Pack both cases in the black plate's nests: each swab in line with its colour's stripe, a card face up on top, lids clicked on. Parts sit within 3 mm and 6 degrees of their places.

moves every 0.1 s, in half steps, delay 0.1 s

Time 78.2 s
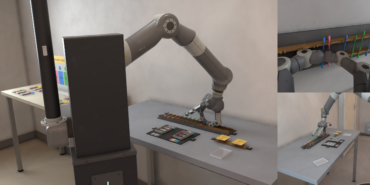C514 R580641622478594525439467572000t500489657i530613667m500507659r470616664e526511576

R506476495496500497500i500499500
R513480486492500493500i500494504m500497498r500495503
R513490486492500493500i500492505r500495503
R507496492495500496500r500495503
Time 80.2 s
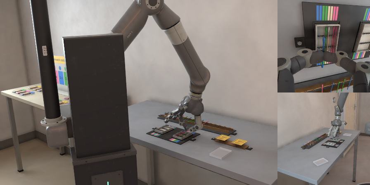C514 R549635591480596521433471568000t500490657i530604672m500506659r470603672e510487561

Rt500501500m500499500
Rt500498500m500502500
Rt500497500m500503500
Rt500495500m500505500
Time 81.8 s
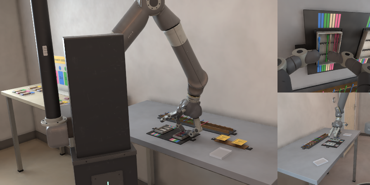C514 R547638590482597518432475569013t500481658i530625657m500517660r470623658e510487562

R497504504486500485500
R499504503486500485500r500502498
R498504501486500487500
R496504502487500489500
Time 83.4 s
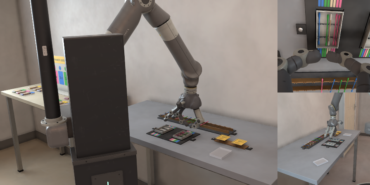C514 R555634600494600505430492571008t500483658i530624658m500515660r470622660e501485575

R563498566512498510500t500501499i500499501m500498499r500502498e547546516
R564500568512500510500t500499500i500501500m500501500r500503497
R563500566512500510500t500500501m500500501r500505496
R560502559511500508500t500500501
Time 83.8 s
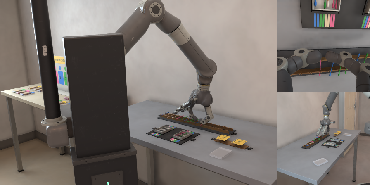C514 R569633615486598513430481569007t500483657i530625657m500514659r470621660e511496579

R543510543508500507500r500503497
R525518527506500504500
R511512512
hold
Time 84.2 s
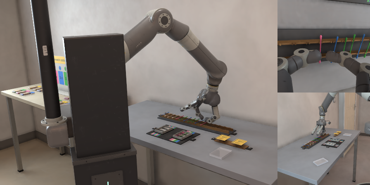C514 R577636624481597518431474568007t500483658i530624658m500514660r470624657e520506581

R500498500
R500500500
hold
hold
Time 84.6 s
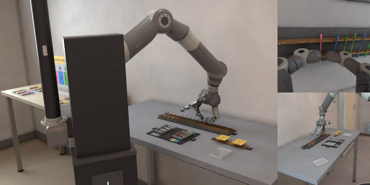C514 R578636624482597518431474568007t500483658i530624658m500514660r470624657e520507580

R500510500
R500522500500502500500
R500524500
R500518500
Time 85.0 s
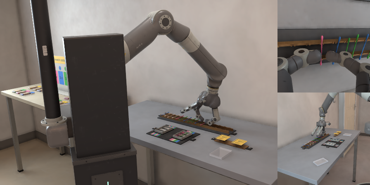C514 R578639624482597518432474569007t500483658i530624658m500514660r470624657e521508581

R500510500
hold
hold
Rt500504500m500496500
Rt500505500m500495500
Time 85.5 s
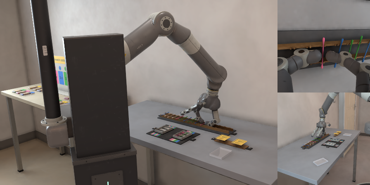C514 R578641624482597519432474568007t500483658i530624658m500514660r470624657e522509581

Rt500505500m500495500
Rt500505500m500495500
Rt500500499m500499499
Rt500501498i500499501m500497497r500497503
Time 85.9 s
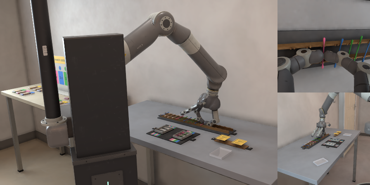C514 R578641624482597519432474568000t500488658i530624658m500509661r470624657e522509581

Ri500495504m500496497r500493506
Rt500502498i500493506m500496498r500493506
Rt500502499i500493506r500492506
R500496500i500492506r500492506
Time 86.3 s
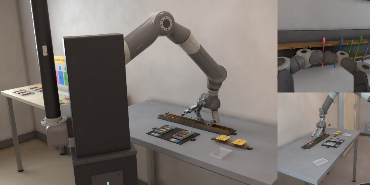C514 R578641624482597519432474568000t500488657i530620661m500507659r470619662e522509581

R500482500i500495503r500492506
R495468498i500497502r500493505
R474466493i500496503
R447474489i500494504
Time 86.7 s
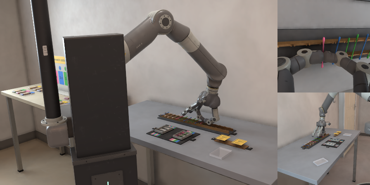C514 R577637624482597519432474568000t500489657i530612667m500506659r470610668e520507580

R426484487501500502500i500496503
R410492483t500502500r500499501
R402498481501500502500i500499500
R398500481i500501499
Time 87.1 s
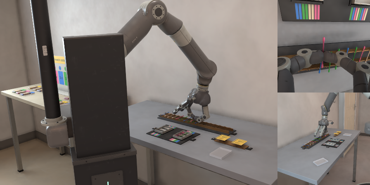C514 R562633621482596519432473568000t500489657i530608670m500506659r470608670e512496577

R398500481502500504500i500500499m500497499r500502498e458460488
R400500480i500498501r500503498
R405502481i500496502r500502499
R413508484t500502499i500496502r500499501
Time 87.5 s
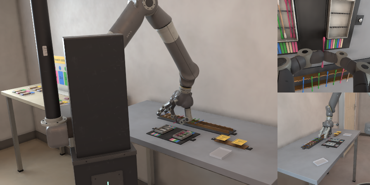C514 R539633616481596521432472568000t500490657i530607670m500507659r470609669e503486574

R437518487r500501499
R465522493502500504500r500502498
R485516497t500501500i500501500m500499500r500502499
Rt500499500i500502499m500501500
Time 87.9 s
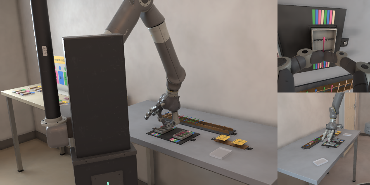C514 R525637614480596521433471568000t500490657i530603672m500506659r470610669e500484572

Rt500497500m500502500
Rt500496500m500504500r500499501
Rt500491501i500507496m500509500r500504497
Rt500493500i500513492r500508494
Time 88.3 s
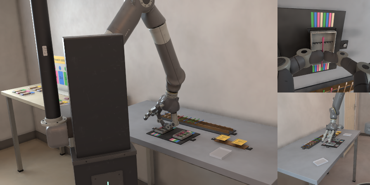C514 R524637613479595521433470568000t500488657i530605671m500509660r470611668e501484572

Rt500495500i500514490m500506500r500506495
Ri500511491r500505496
Ri500505496r500505496
Ri500507494m500501500
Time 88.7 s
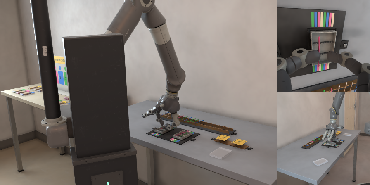C514 R525637613479595521433470568012t500481658i530617663m500516660r470616665e501484572

Rr500505496
Rr500505495
Rr500504496
Ri500502498r500504496
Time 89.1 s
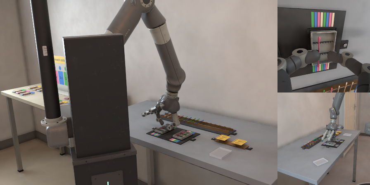C514 R525637613479595521433470568013t500481658i530623659m500517660r470621660e501484572

R498502501497500499500
R495504503492500493500
R492506506487500489500
R494506505486500485500i500503497
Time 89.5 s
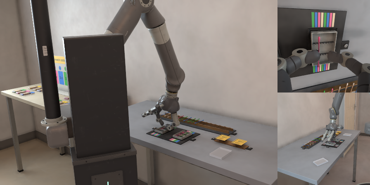C514 R524638614481596519432474569013t500481658i530623659m500517660r470621661e499484574

R495508503486498485500
R496506502486500487500
R498506501486500487500
R498504501487500489500
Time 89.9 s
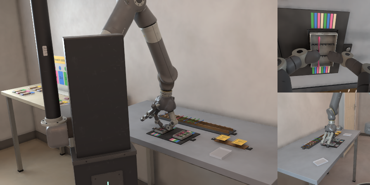C514 R524639614492599508430488571013t500481658i530623659m500517660r470621660e491483583

R498504501490500489500
hold
hold
hold
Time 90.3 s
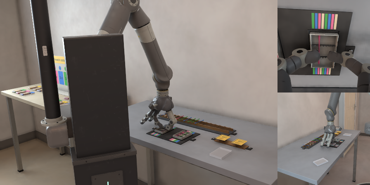C514 R523640614499600502430498571013t500481658i530622659m500517660r470621660e485484589

hold
R509480504
R524462508501500502500t500503500i500502498m500497500r500504496
R550466515505500506500t500502499i500501499m500497499r500503497
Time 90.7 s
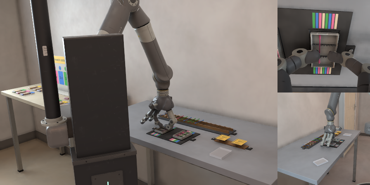C514 R524639615499600502430498571013t500481658i530622659m500517660r470621660e485483588

R577482523509500509500t500503500i500502498m500497500r500504496
R594494530510500511500t500501499m500498499r500504497
R599498530510500511500t500501501m500499501r500505496e564540503
R599498530509500509500t500501500m500498500r500503497e564544503
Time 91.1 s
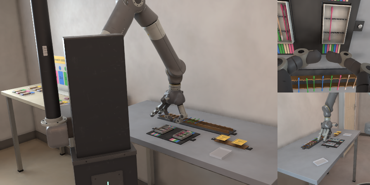C514 R540634620493600507430490571008t500483657i530621660m500514659r470621661e493485585

R597500531511500508500t500499501m500501501r500502498e566548497
R597500531512500510500t500500501i500505496m500501500r500502498
R591502528511500508500m500501500r500504496
R569510521507500505500t500501500i500503497
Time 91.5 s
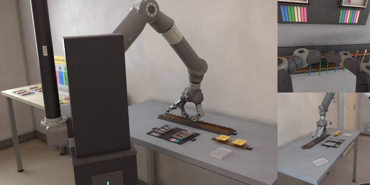C514 R561633627485598514431479569007t500483658i530622660m500514660r470622660e508497585

R543518514506500504500
R520512508r500504496
hold
hold
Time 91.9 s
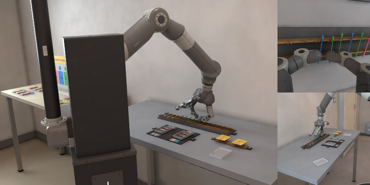C514 R572636630481597518432474568007t500484658i530625657m500514660r470622660e516506585

hold
R501510502500512500500
R501520502500522500500
R500524500500516500500
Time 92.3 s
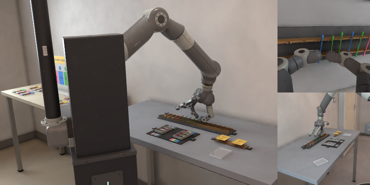C514 R572636630482597519434474571007t500484658i530625657m500514660r470622660e516505585

R500520500
R500512500
hold
hold
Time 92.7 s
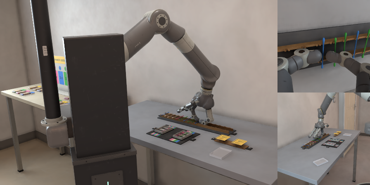C514 R572641630484597520439474575007t500484658i530625657m500514660r470622660e517507586

Rt500504500m500496500r500503497
Rt500505500m500495500
Rt500505500
Rt500504500m500495500
Rt500500499i500499501m500498499r500503497
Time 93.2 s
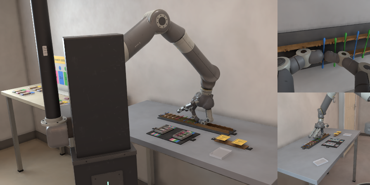C514 R572641630484597520439474575000t500488658i530625657m500510660r470621660e517507586

Rt500502498i500494505m500496498r500501499
Ri500493506r500497502
Ri500492506m500496498r500496503
Ri500492506r500497503
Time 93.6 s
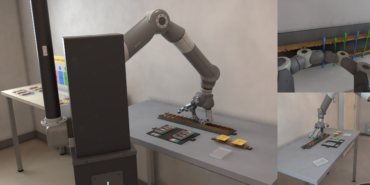C514 R572641630484597520439474575000t500489657i530620660m500508659r470618663e517507586

R500498500i500492506r500499500
R500482500i500492505
R497466495i500492505r500498501
R483464475500498500500i500493504r500493504
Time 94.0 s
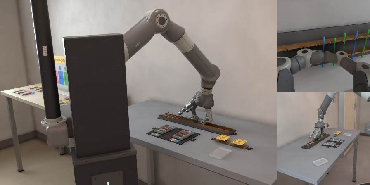C514 R572639630484597520439474575000t500490657i530611667m500507659r470613666e517506586

R466474448501496502500r500492505
R454486427501494502500r500493504
R447494415501494502500
R442498409501494502500
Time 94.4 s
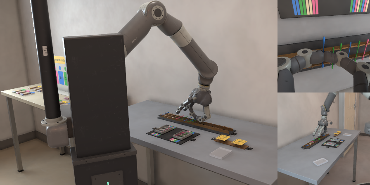C514 R566633620483596520437474573000t500490657i530605671m500507659r470606671e513497579

R442500409502494504500t500502500
R444504412502492504500e486470460
R448508421501494502500
R462516443499496503500m500497499
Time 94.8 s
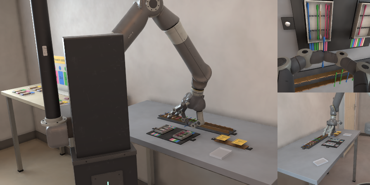C514 R553634600481596521434472570000t500490657i530604671m500507659r470604671e509488568

R475524465499496503500
R489518483t500502499
hold
Rm500496498
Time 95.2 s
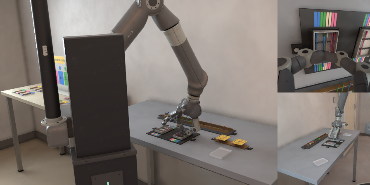C514 R547637591479596521432471568000t500490657i530604671m500507659r470604671e509488564

R502500499
hold
hold
R500500500
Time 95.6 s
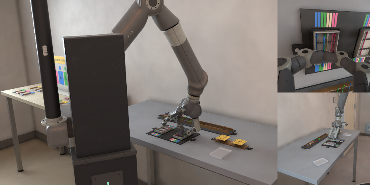C514 R547637591479596521432471568000t500490657i530604671m500507660r470604671e510488564

hold
R502500499
hold
R500500500
hold
Rt500501500m500498499
Rt500499500m500499500
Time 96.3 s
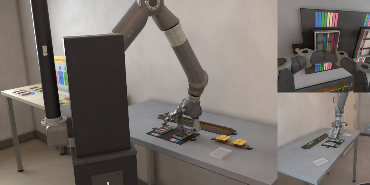C514 R547637591479596520433471568000t500490657i530604671m500507660r470604671e510488564

Rt500498500m500502500
Rt500497500m500503500
Rt500496500i500501499m500506500r500501499
Rt500493500i500510493m500509500r500511493
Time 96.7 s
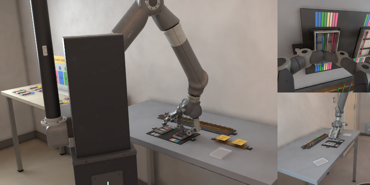C514 R547637591479596520433471568000t500488658i530604671m500508660r470604671e510488564

Rt500493500i500515490r500515490
Ri500515490r500515490
Ri500511492r500510492
Ri500506495r500506495
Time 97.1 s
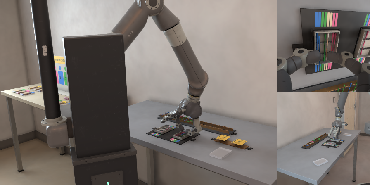C514 R547637591479596520433471568011t500482658i530618662m500517660r470618662e510488564

Ri500504497
Rr500502498
hold
Rr500501499
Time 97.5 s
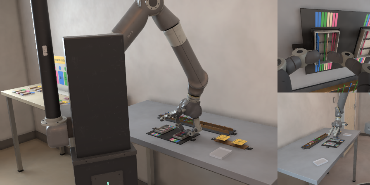C514 R547637591479596521433471568013t500481657i530625657m500517660r470624658e510488564

hold
R498500501498502496500
R496504505491504491500
R495506507486504487500
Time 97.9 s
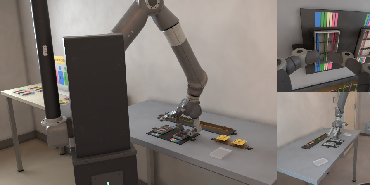C514 R547638591481596519433473569013t500481657i530625657m500517660r470625657e509488565

R496506506486502485500
R496506502486500485500
R498504501486500485500
R499504503486500487500
